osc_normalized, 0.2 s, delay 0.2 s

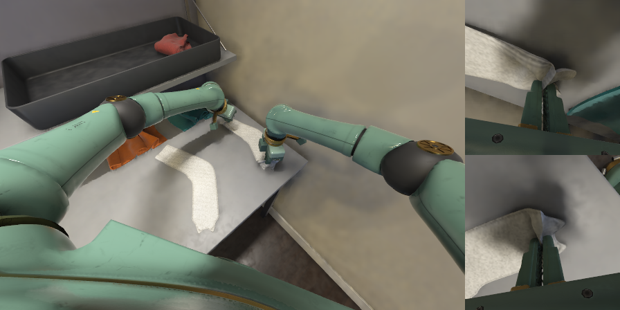R 520 -1 27, 0 0 -100, -92 -39 0, 4. L 688 217 29, 46 -10 -88, 20 98 0, 4. Base. Head 17 54. Camera 137 22 563, 55 17 -81, 30 -95 0

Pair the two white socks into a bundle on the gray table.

[-0.048, -0.039, 0.147, 0.000, 0.000, 0.000, 0.90, -0.054, -0.043, 0.149, 0.000, 0.000, 0.000, 0.90, 0.000, 0.000, 0.000, 0.000, 0.000]
